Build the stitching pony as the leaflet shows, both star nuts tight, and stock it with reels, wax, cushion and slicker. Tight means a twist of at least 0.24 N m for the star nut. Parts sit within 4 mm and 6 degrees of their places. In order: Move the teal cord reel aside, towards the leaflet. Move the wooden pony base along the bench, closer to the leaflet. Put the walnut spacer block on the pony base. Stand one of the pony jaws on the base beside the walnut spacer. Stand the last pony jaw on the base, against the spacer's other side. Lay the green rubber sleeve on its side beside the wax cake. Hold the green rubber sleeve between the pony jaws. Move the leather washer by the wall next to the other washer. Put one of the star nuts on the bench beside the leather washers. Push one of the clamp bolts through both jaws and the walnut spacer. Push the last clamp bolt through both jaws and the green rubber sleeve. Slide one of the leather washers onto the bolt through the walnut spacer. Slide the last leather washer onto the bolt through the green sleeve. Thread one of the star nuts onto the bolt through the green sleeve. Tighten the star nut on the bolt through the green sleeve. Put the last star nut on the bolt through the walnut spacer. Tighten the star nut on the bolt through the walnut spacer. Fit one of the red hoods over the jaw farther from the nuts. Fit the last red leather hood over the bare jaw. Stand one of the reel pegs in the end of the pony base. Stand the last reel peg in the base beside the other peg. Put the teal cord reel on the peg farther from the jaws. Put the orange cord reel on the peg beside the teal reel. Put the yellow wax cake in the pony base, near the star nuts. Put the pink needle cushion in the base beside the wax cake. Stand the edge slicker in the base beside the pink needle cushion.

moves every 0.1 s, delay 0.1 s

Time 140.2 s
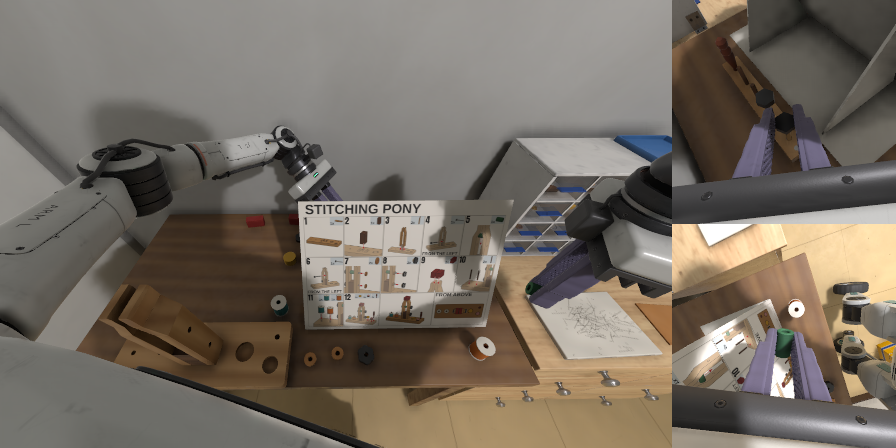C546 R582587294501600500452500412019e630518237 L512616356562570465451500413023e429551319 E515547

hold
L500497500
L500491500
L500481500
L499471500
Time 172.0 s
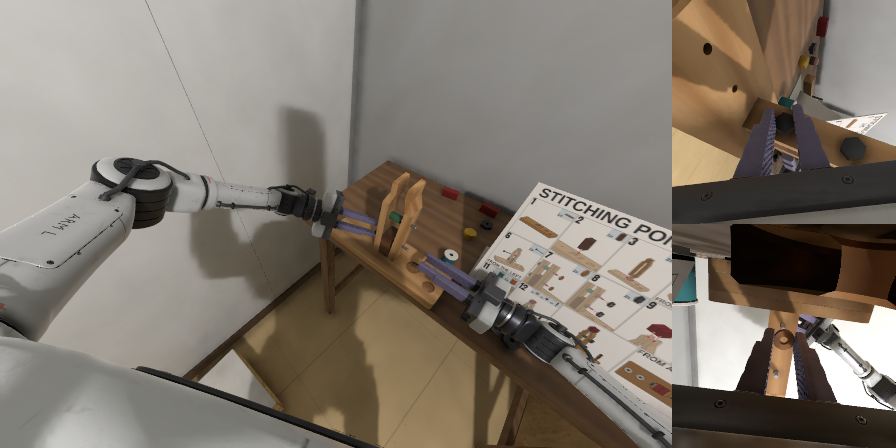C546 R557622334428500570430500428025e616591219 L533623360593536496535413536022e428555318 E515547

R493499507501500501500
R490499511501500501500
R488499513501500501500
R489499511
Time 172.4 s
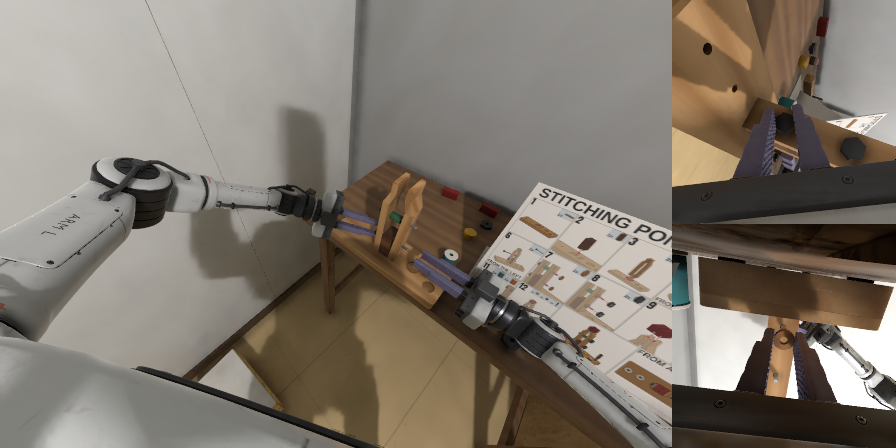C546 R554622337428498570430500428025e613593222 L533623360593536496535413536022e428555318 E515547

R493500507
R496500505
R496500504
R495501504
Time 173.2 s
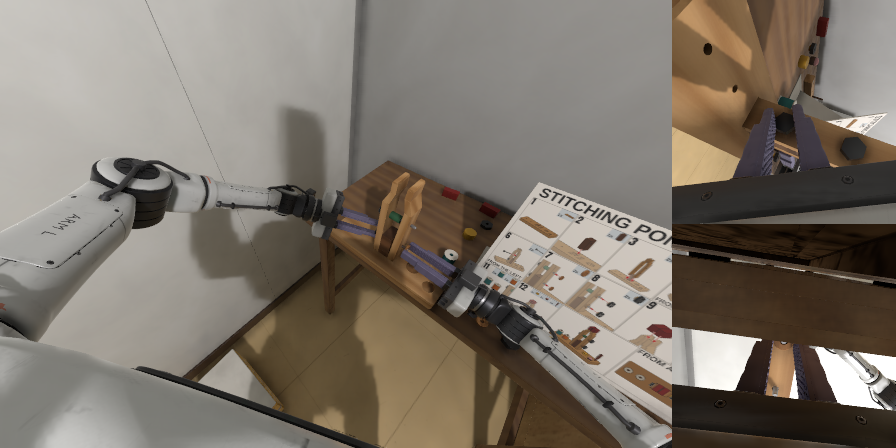C546 R548622343428497570430500428025e610596227 L533623360593536496535413536022e428555318 E515547

R497500503
hold
hold
R501500500500500500516 L501500500500500500515
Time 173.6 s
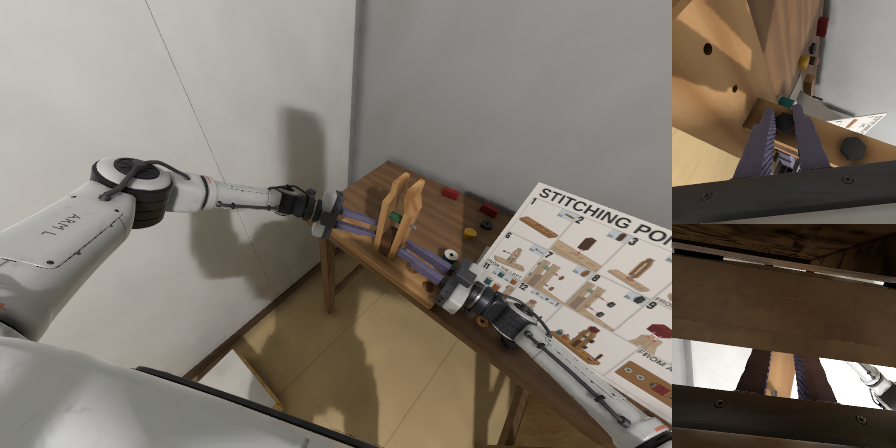C546 R546622344428497570430500428025e609596229 L533623360593536496535413536022e428555318 E515547

hold
L500500500
hold
hold
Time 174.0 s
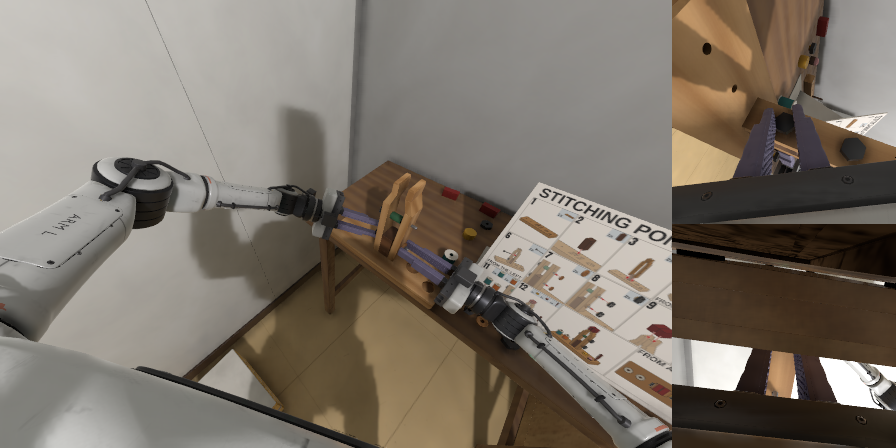C546 R546622344428497570430500428025e609596229 L533623360593536495535413536026e428555318 E515547

hold
hold
R503500497 L497500503
R507500492 L493500506
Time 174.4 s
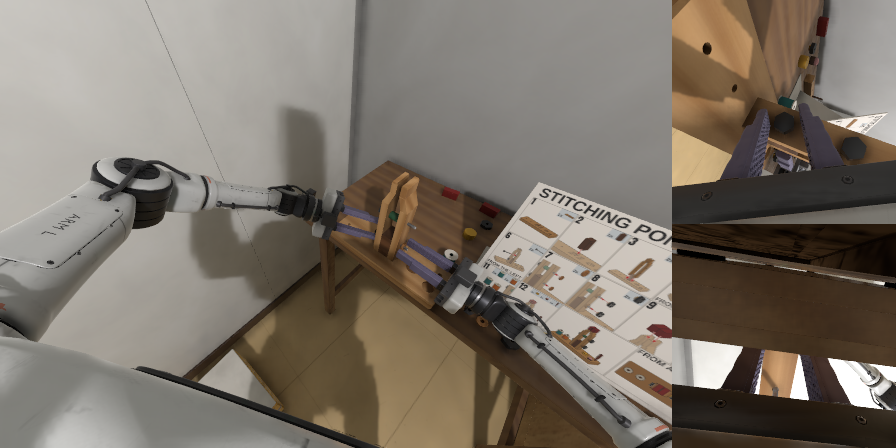C546 R546622344428497570430500428041e609596229 L533623360593536495535413536037e428555318 E515547

R515502484498498493500 L488495511502501498500
R523505475494494482500 L483486517507501493500
R527507472491491473500 L484473517513501487500
R528508471489490469500 L490461511519501481500
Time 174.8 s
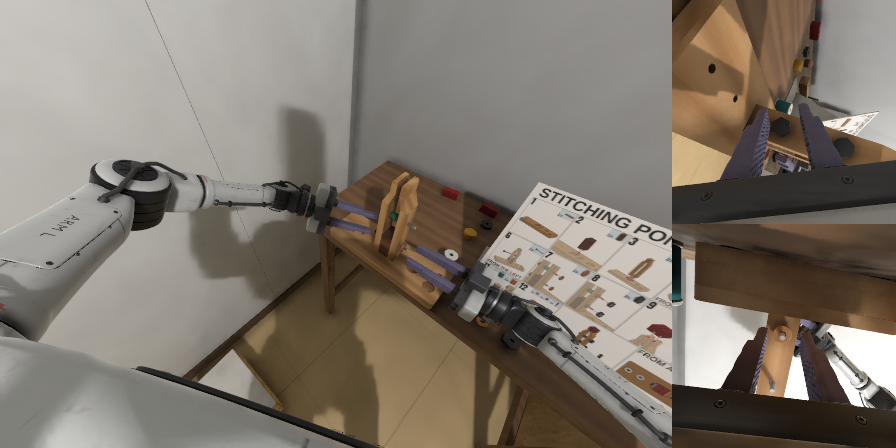C546 R553623337426510567433506426041e618588224 L528620365595531496531410531037e427557317 E515547

R529508471489488468500 L498459503521500480500
R530508471488486469500 L505465496518499483500
R531507470487485470500 L508476493511499489500
R532507470487484470500e507463512 L509490492504499495500
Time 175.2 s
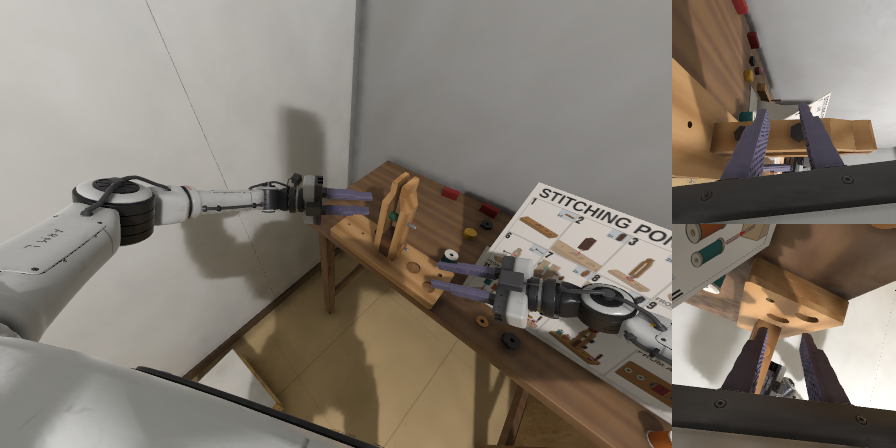C546 R565626324431553549454520413041e632562225 L526604367600505501505400504037e420562314 E515547

R532507470486482470500 L506498494
R533505469484481471500
R532507471484481474500
R530512474485482477500
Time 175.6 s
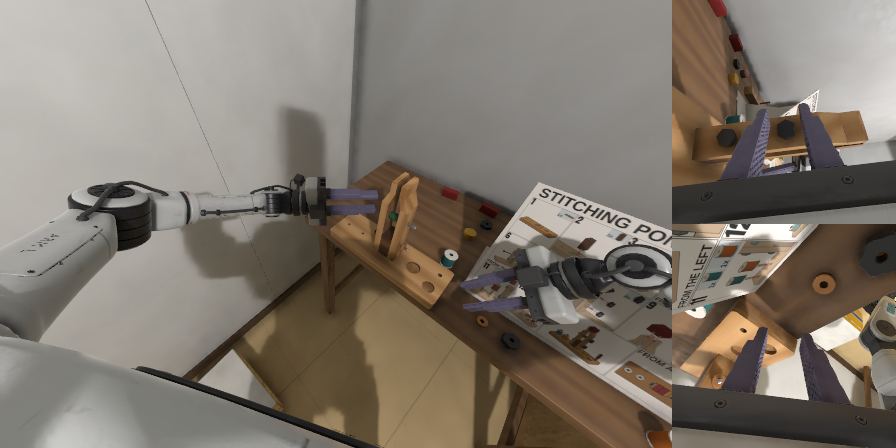C546 R579629311454587519486514402041e634549230 L529601364600501502501400500037e419563313 E515547

R521515481489487483500
R509514492
R501510498
R499505500
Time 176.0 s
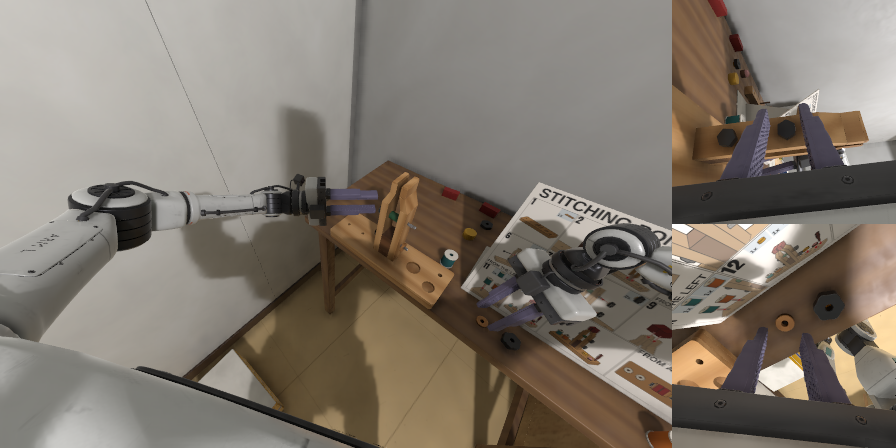C546 R588634303474597499505500400041e633548237 L529601364600501502501400500037e419563313 E515547

hold
hold
R500501500 L501500499
R500505500 L502500498501501500500
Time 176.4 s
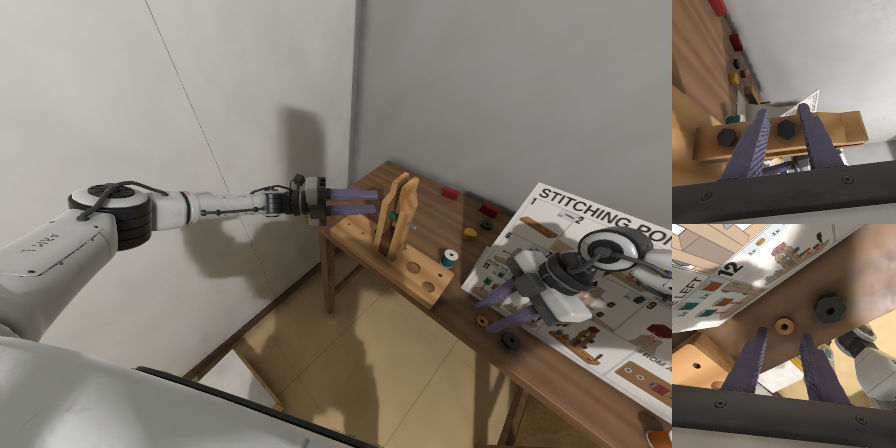C546 R588635303474597499506500400041e632548237 L529601364600501502501400500037e419563313 E515547

R500510500500499500500 L504500496
R500513500 L507501494
R500513501 L509501492
R500509501 L507500493
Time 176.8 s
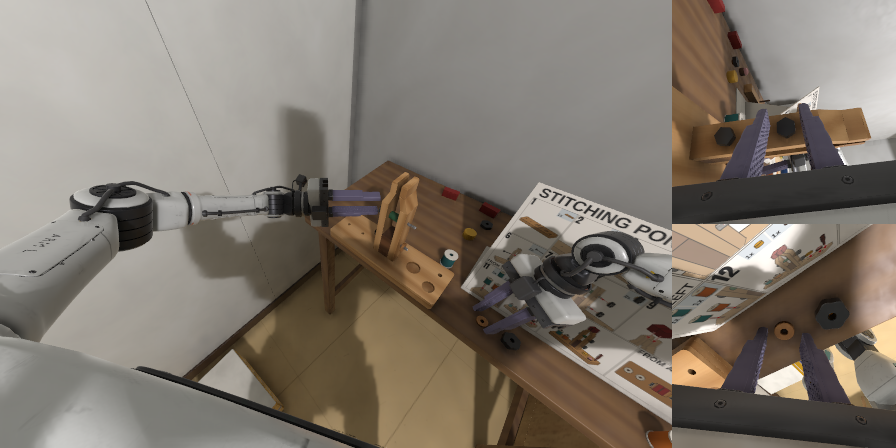C546 R588639303474597498507500400041e632550238 L531601363600501501501400499037e420564313 E515547

R500503500 L504500495
L502500498
hold
hold
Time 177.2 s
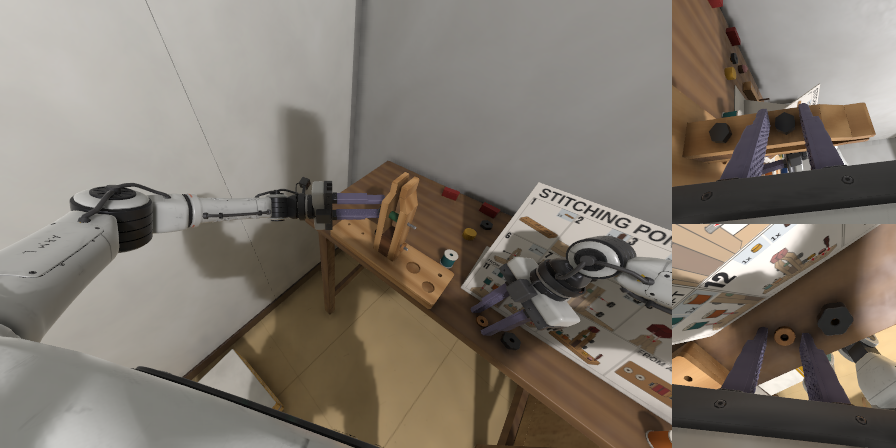C546 R588641303474597498507500400041e631551238 L533601360600501501501400499037e419564313 E515547

hold
R500500500500500500460 L500500500500500500463
hold
hold
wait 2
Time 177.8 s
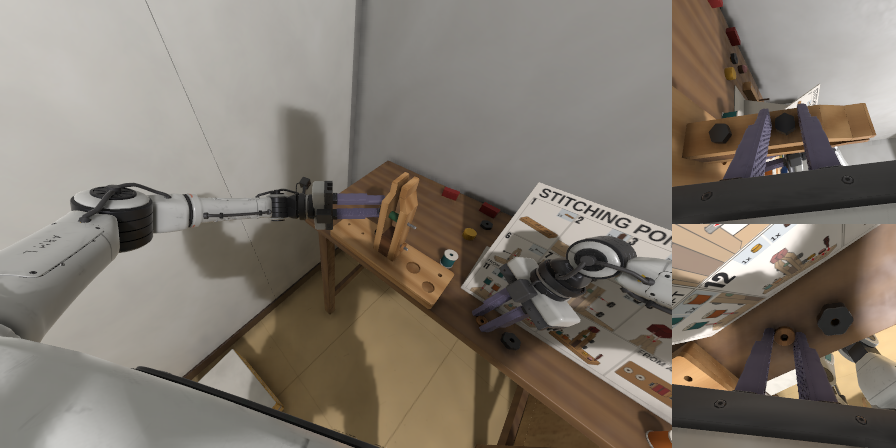C546 R588641303474597498507500400025e631551238 L533601360600501501501400499024e419564313 E515547

hold
R500497500
R500492500 L500500499
R497484503502502503500
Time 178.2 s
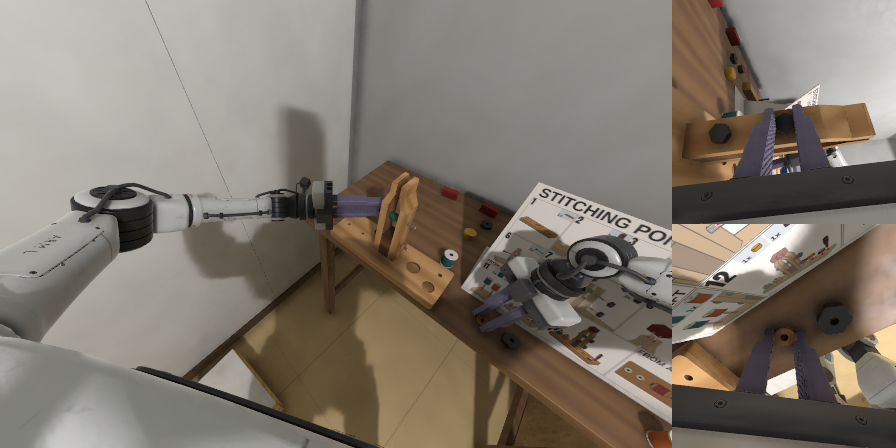C546 R588640303474597498507500400025e631551238 L533601360600501501501400499022e419564313 E515547

R491475508506506510500
R484473513510511517500
R479477517513514523500 L501500500
R478479520515515527500
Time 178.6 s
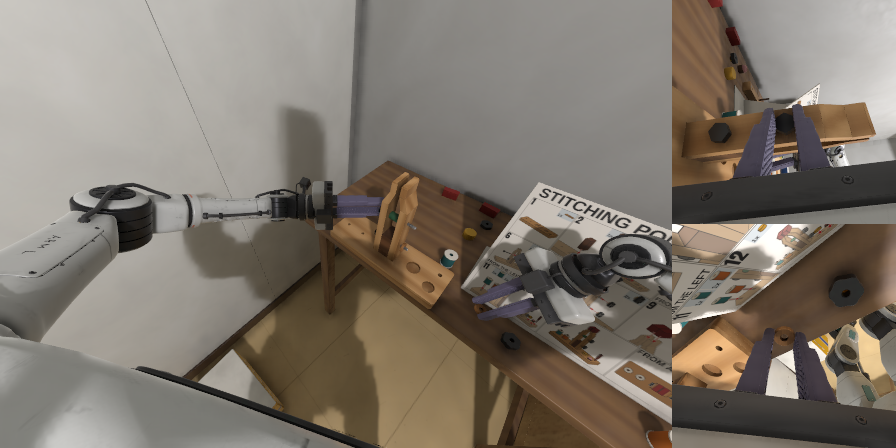C546 R583630307458590513494511401025e634549232 L533601360600501502501400499022e419564313 E515547

R478478521515515528500
R479478521514515529500
R480477520514514530500
R482477520514513530500
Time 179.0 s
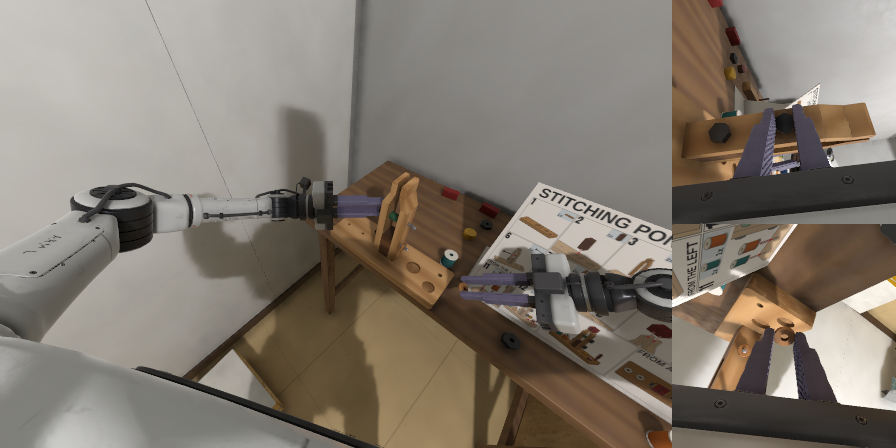C546 R573621316431560542464522409025e635553221 L533601360600501501501400499022e419564313 E515547

R482477519513511530500e493528494
R482476518512510531500e489535498 L500500500
R483475518512509532500e484543500
R484475517513508532500e478548503
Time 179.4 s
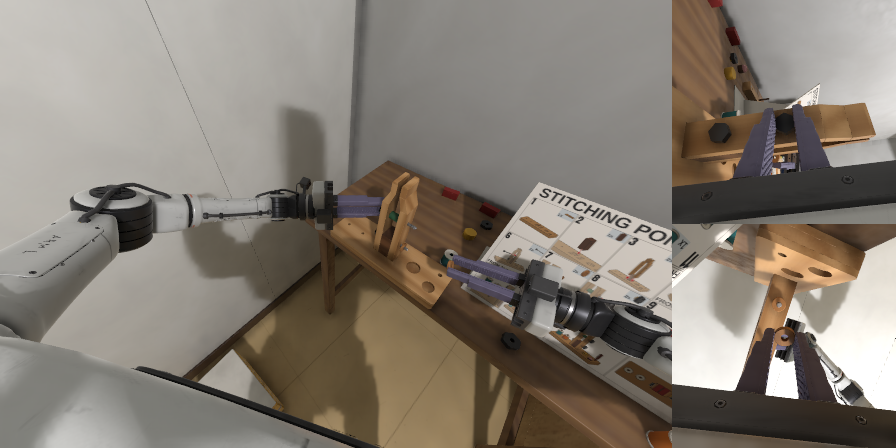C546 R566610324422516561441516421025e632565217 L533601360600501501501400499022e419564313 E515547

R485475517513507531500
R487481515510505525500
R490489511505503515500
R493495506502501506500
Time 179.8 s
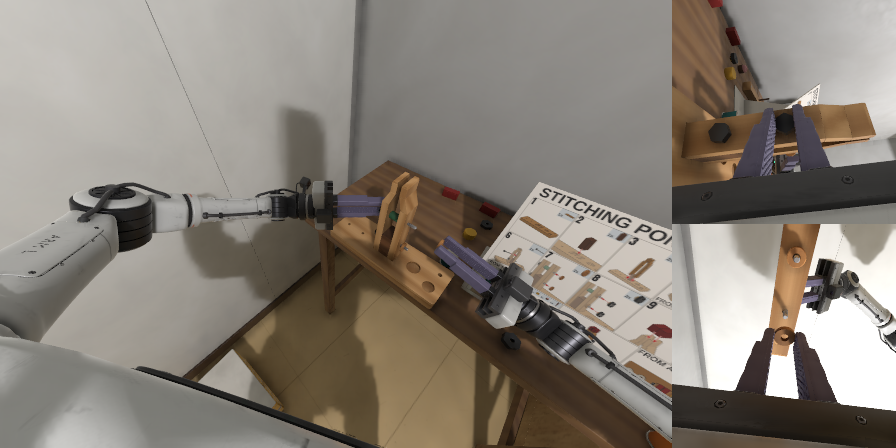C546 R560601331430474567431502428025e622584219 L533601360600501501501400499022e419564313 E515547

hold
R499500501500500500500
hold
hold
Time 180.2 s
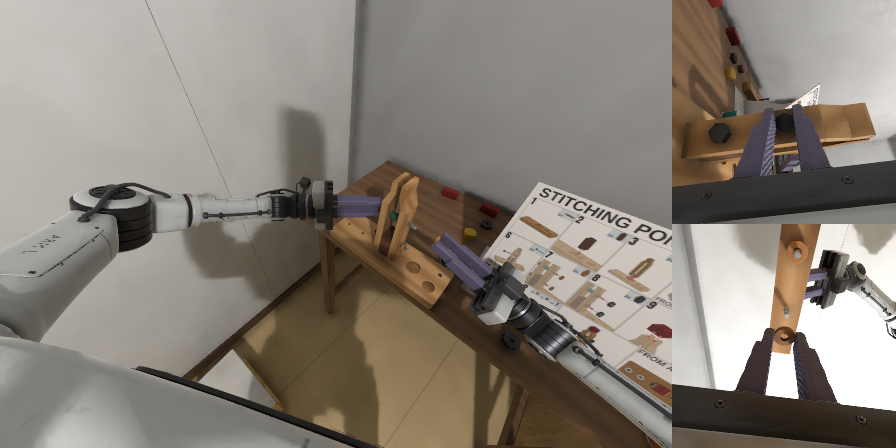C546 R559600332431472567430500429025e619587221 L533601360600501501501400499022e419564313 E515547

R496500503
R492500507
R487500512499500499500
R484500516498500498500
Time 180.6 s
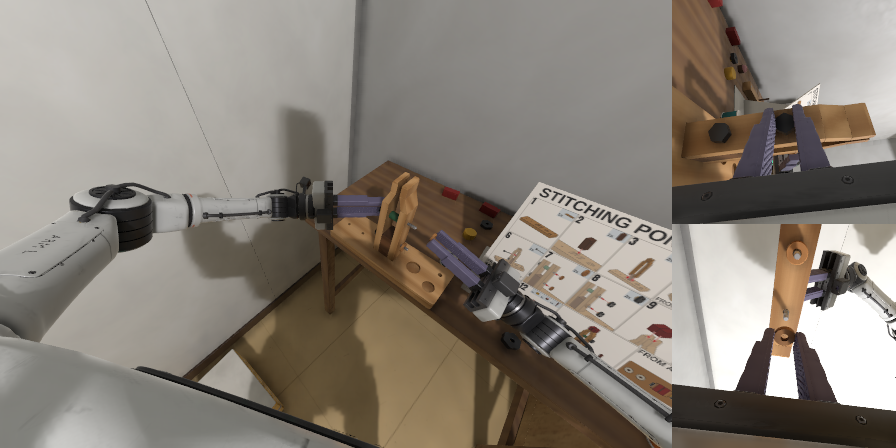C546 R556600335431472567430500428025e618588222 L533601360600501501501400499022e419564313 E515547

R485499514
R490500510
R494500506
R496500504
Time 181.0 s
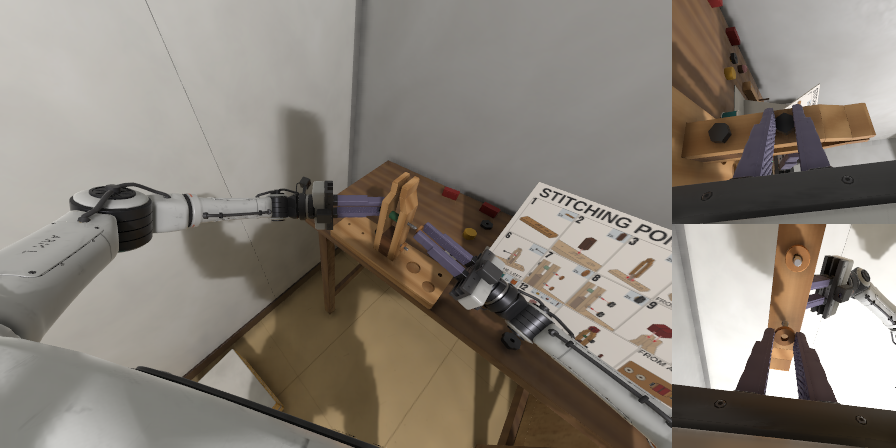C546 R551600340431474567430501428025e616590227 L533601360600501501501400499022e419564313 E515547

R495500504
R494500505
R494500506
R494500506
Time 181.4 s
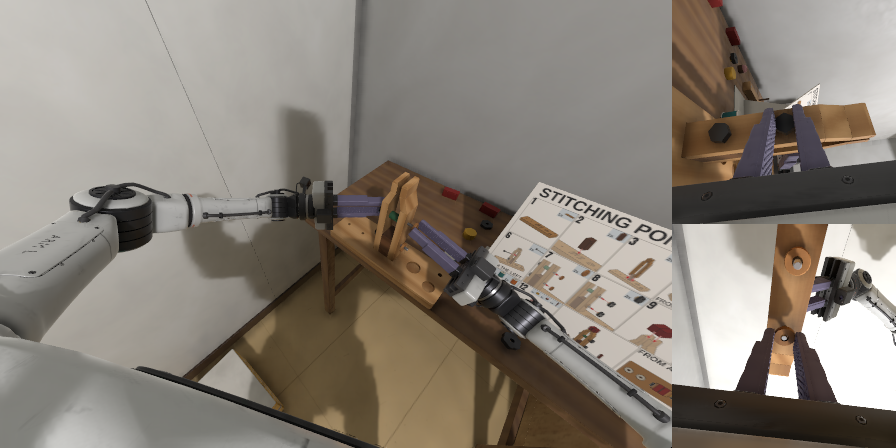C546 R548600342431474567430500428025e614590229 L533601360600501501501400499022e419564313 E515547

R495500505
R497500504
hold
hold
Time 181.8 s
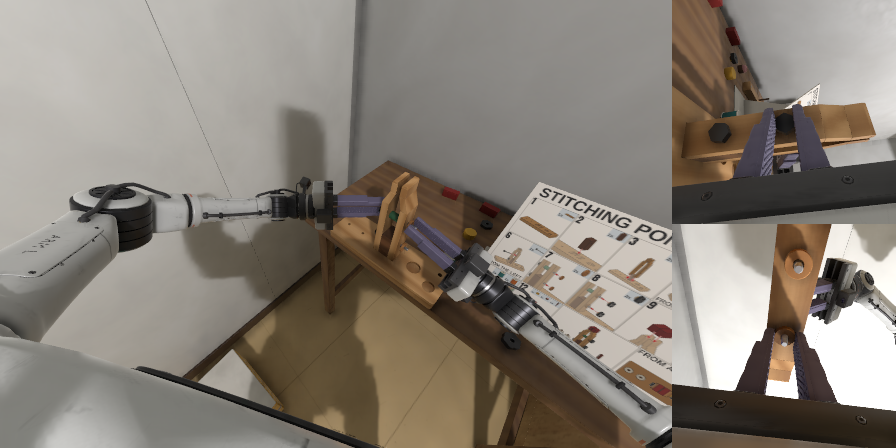C546 R546600344431474567430500428025e613591231 L533601360600501501501400499022e419564313 E515547

hold
R500500500500500500526
hold
hold
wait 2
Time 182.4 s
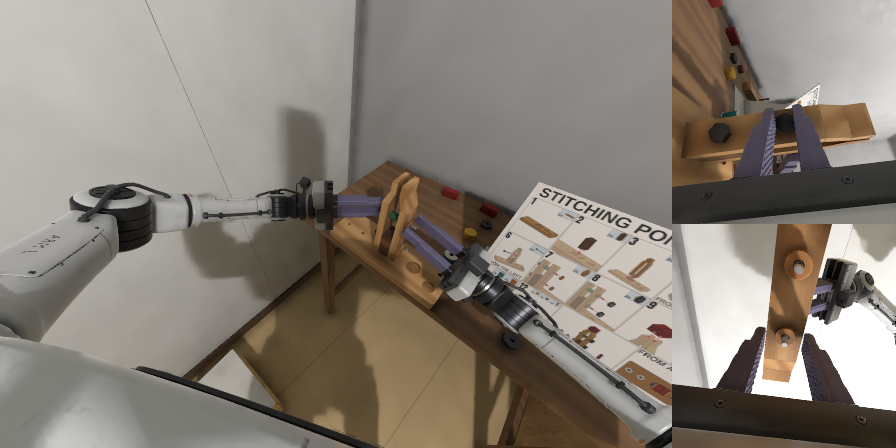C546 R546600344431474567430500428051e613591231 L533601360600501501501400499022e419564313 E515547

hold
R502501497
R507503492
R516508485497500494500
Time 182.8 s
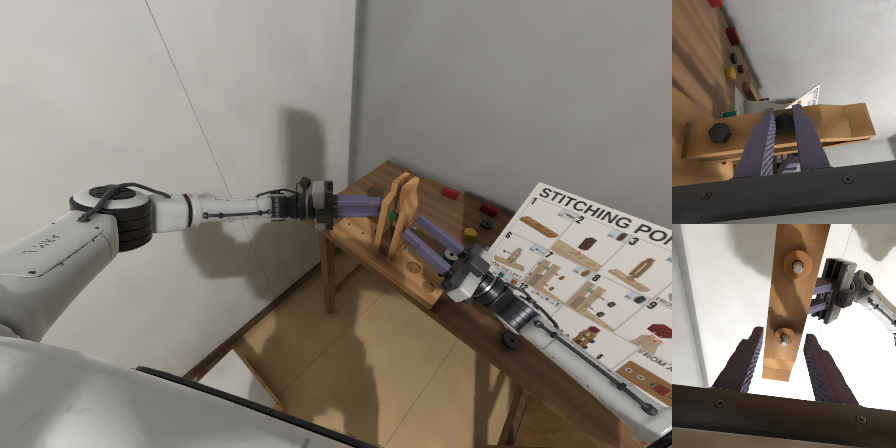C546 R547600343431474567430500428051e613591231 L533601360600501501501400499022e419564313 E515547

R525514476492499483500e535465478
R529519470488499474500e544445476
R529521469485498469500e540435479
R527520472485498469500e529438485
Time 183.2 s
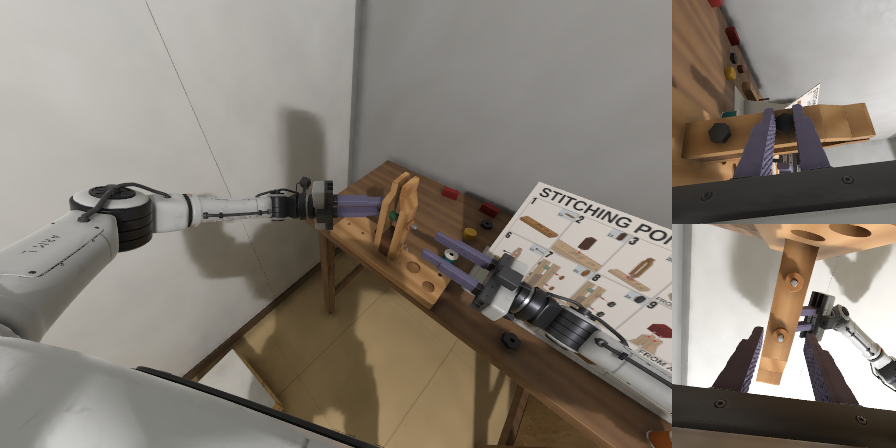C546 R558607332427505568432511427051e626577222 L533601360600501501501400499022e419564313 E515547

R525517476487497473500e519449490
R523515478488497476500e512458494
R522514479487496477500e508463497
R523513478487495478500
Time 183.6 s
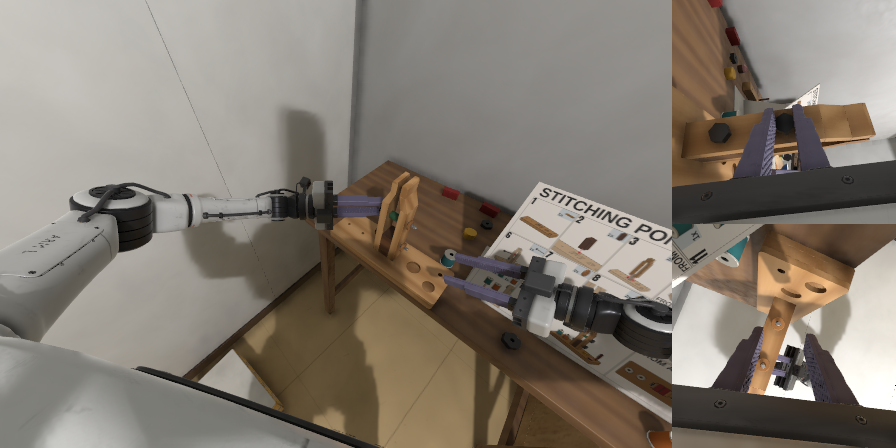C546 R568614322435546561442522422051e635554217 L533601360600501501501400499022e419564313 E515547

R525515476487495477500
R528516472484493474500
R532517468481492471500
R536517467479491469500
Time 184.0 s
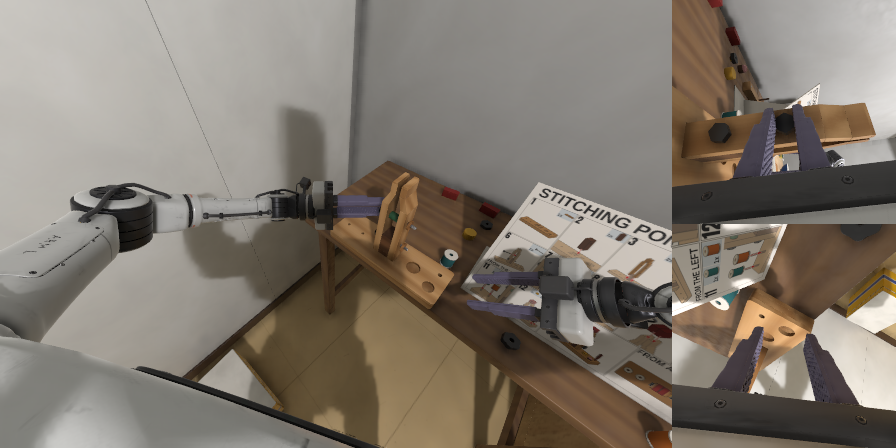C546 R580621310454578542458522412051e637544216 L533601360600501501501400499022e419564313 E515547

R537516466478489470500
R536518466478489472500e497493529
R533521468480490474500e495495532
R522520479486493482500
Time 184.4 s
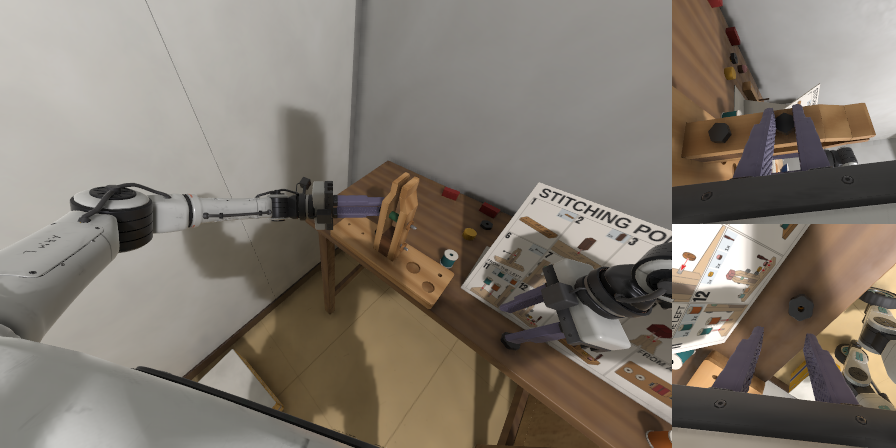C546 R596628295489599509479507403051e636540224 L533601360600501501501400499022e419564313 E515547

R508517491493497493500
R501511498
hold
R499501500500499500500
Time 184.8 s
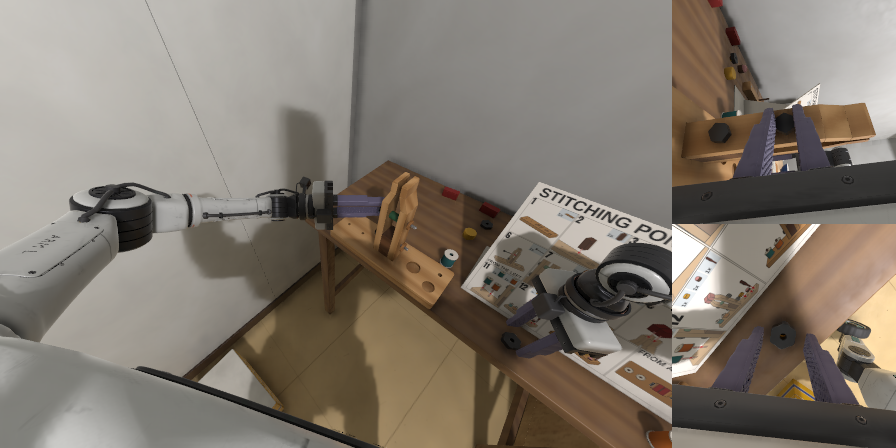C546 R600634292500600500483500401051e635540231 L533601360600501501501400499022e419564313 E515547

R499500499
hold
hold
R499504501
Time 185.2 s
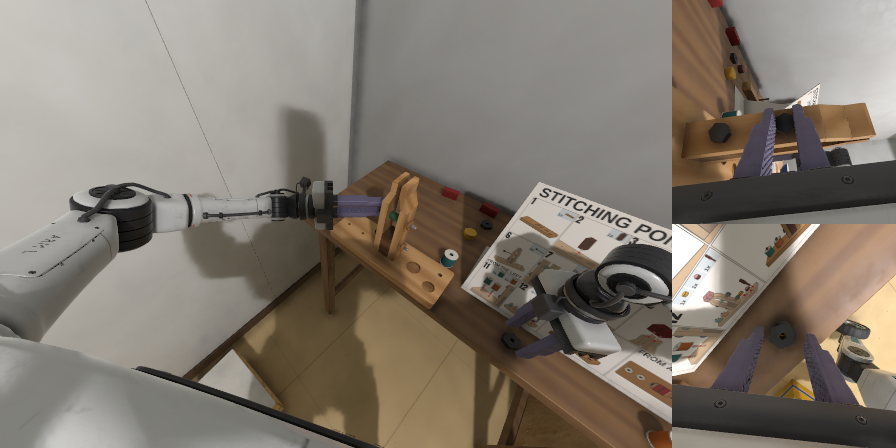C546 R600634291500600500484500401051e635540231 L533601360600501501501400499022e419564313 E515547

R498509501
R499512501
R500514501
R500510500
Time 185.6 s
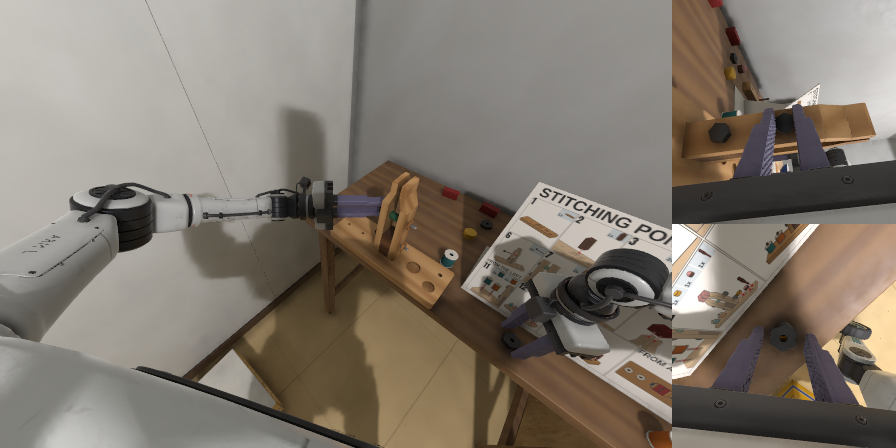C546 R599638292500600500484500401051e634542232 L533601360600501501501400499022e419564313 E515547

R500504500
hold
hold
R500500500500500500460
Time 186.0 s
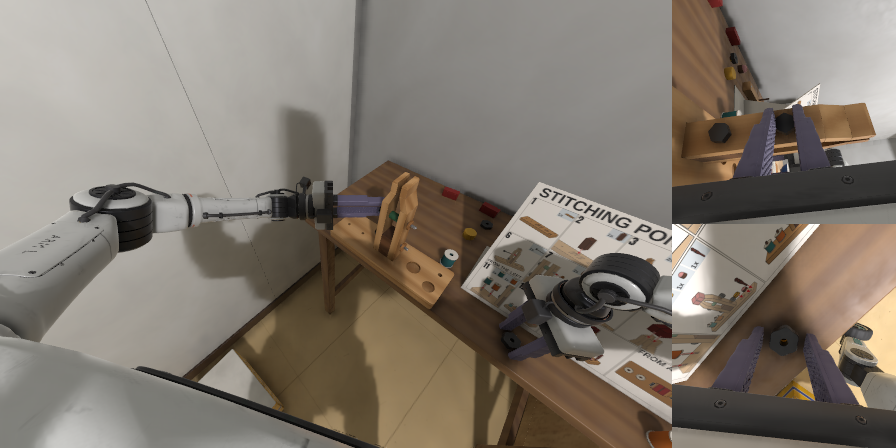C546 R599640292500600500484500401051e634543233 L533601360600501501501400499022e419564313 E515547

R500500500500500500460
R500500500500500500460
hold
hold
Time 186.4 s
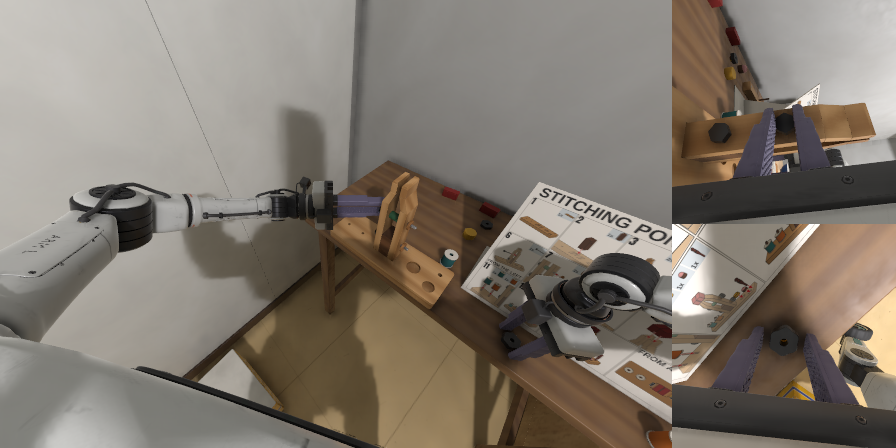C546 R599640292500600500484500401042e634543233 L533601360600501501501400499022e419564313 E515547

R500500500500500500490
R500499500500500500490
R500496500500500500490
R499490500
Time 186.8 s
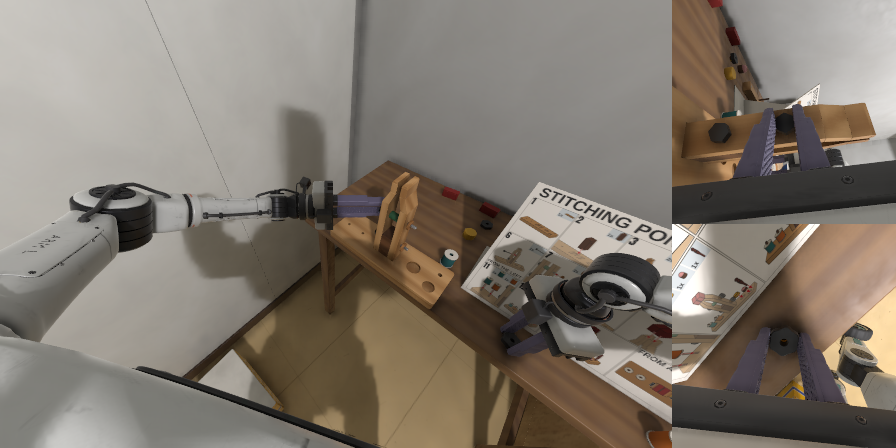C546 R599640292500600500484500401035e634543233 L533601360600501501501400499022e419564313 E515547

R492484507505500505500
R482479518511501512500
R471481528517501519500
R464487535521501523500
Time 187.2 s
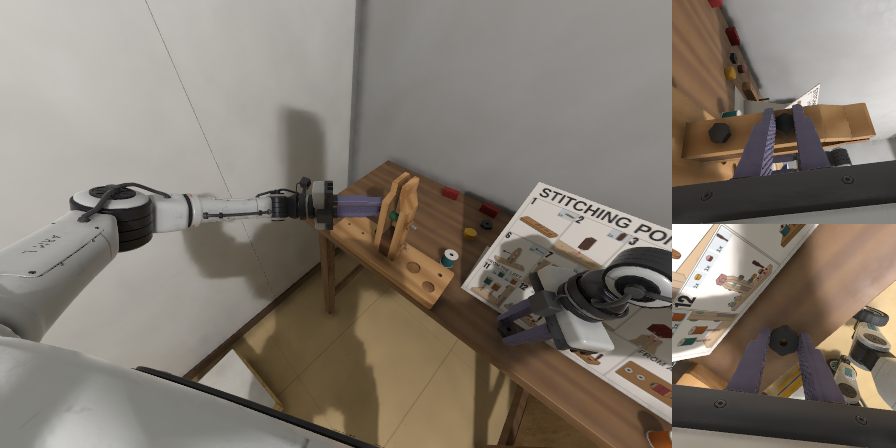C546 R593633297488599511483509402035e635541228 L533601360600501501501400499022e419564313 E515547

R462487537524502526500
R463483536525502527500
R469479532523501525500
R475477527520501523500
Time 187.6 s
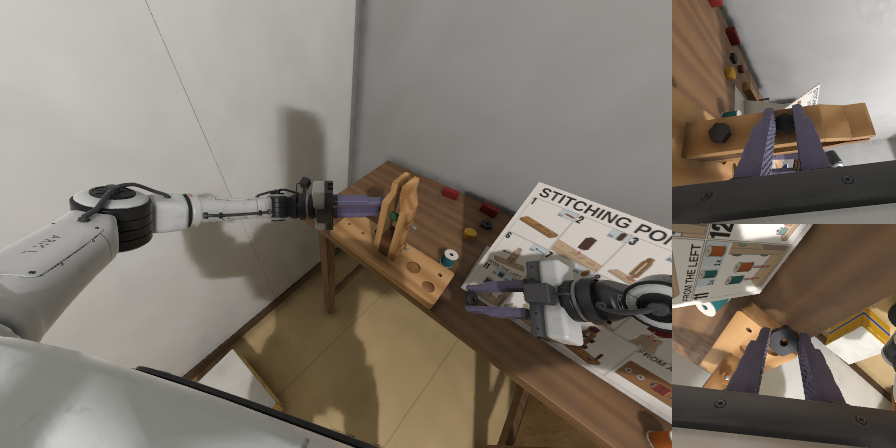C546 R577626313454578543473533410035e636545220 L533601360600501501501400499022e419564313 E515547

R479477523519501521500
R482477520518502520500
R484476517517502519500
R484473516518501520500
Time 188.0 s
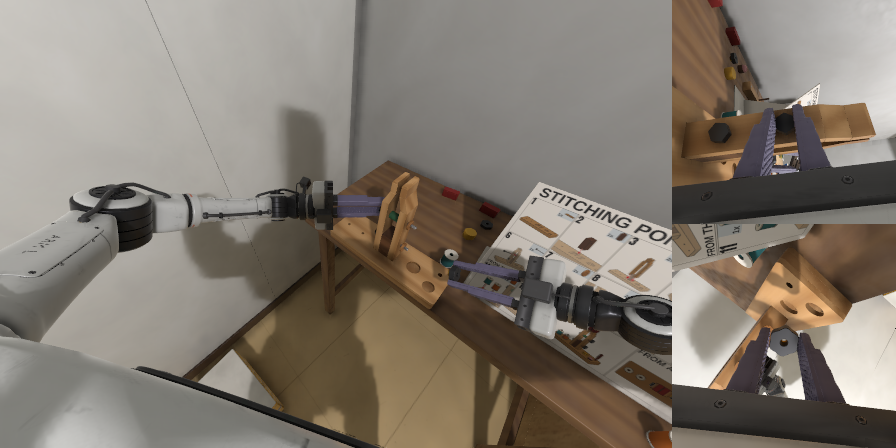C546 R568616322435546561458546421035e636553217 L533601360600501501501400499022e419564313 E515547

R484468517520500522500
R486467516520501522500
R489476513514501516500
R491488509507501508500
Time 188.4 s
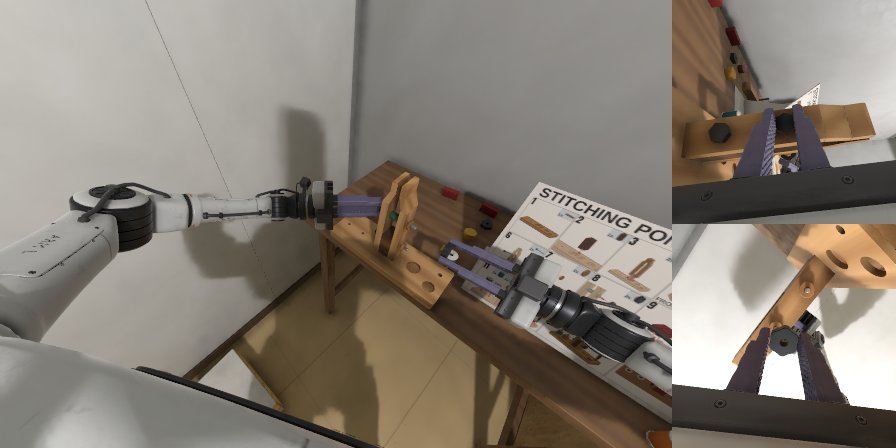C546 R562603329428506569443550435035e630571214 L533601360600501501501400499022e419564313 E515547

R495495505503500503500
hold
R499500500500500500500
hold
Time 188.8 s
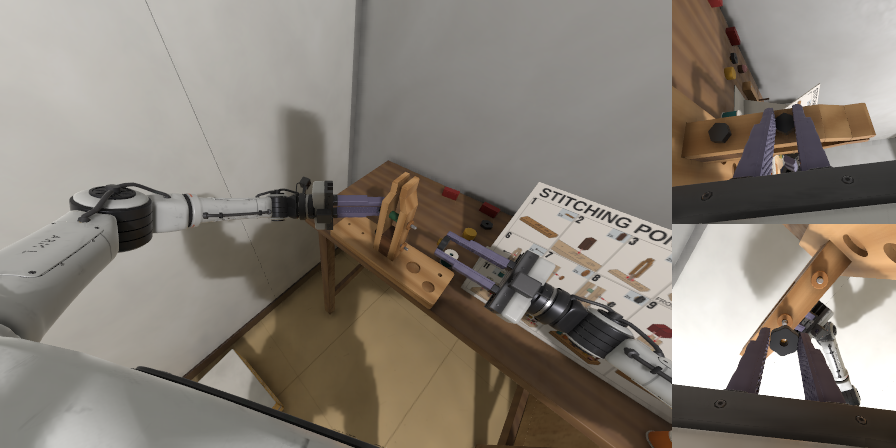C546 R560601331428500569440550438035e627576215 L533601360600501501501400499022e419564313 E515547

hold
R497500502
R493500506
R488500511
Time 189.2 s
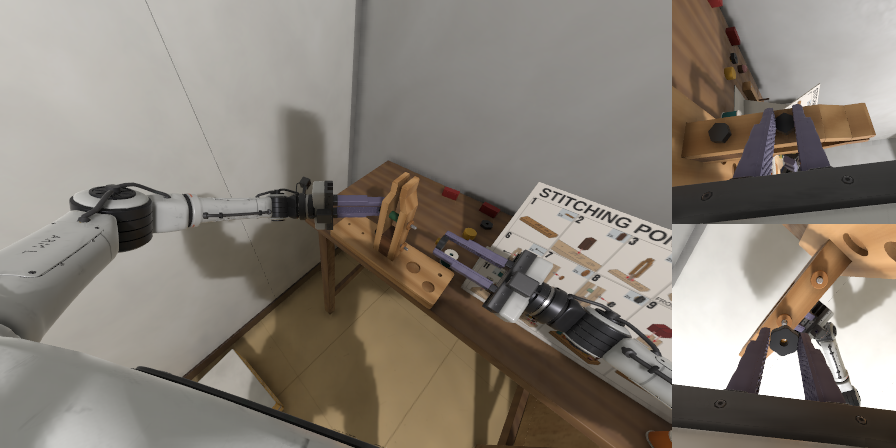C546 R559601332428500569440550438035e627577216 L533601360600501501501400499022e419564313 E515547

R484500514
R484500515
R486501513
R490500509
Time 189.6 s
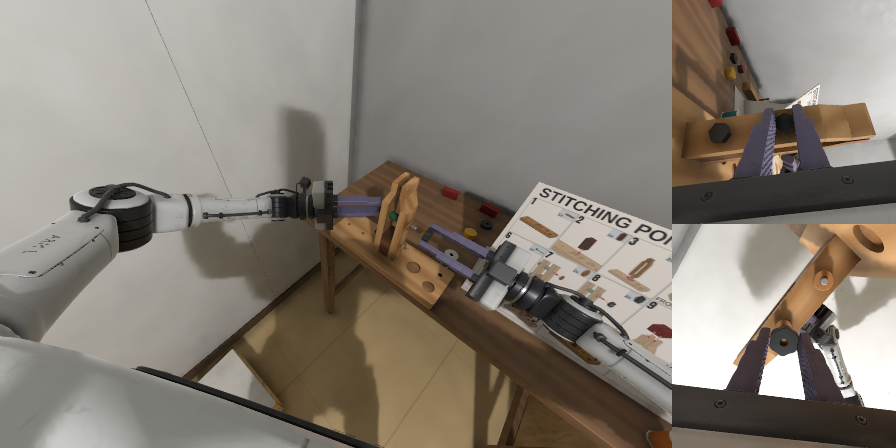C546 R553601338428500569440550438035e624580221 L533601360600501501501400499022e419564313 E515547

R494500506
R496500504500499500500
R497500503
R496500503
